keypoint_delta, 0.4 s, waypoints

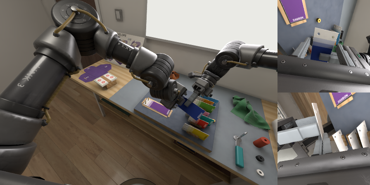R 235 392 330, -58 69 -43, 56 72 41, 1. L 201 390 354, 56 72 41, 58 -70 43, 71. Base. Camera 1351, 0 69 72, 100 0 0

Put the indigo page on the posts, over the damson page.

R500500499503504503498498499 L501500501490514492510488507 B500500500
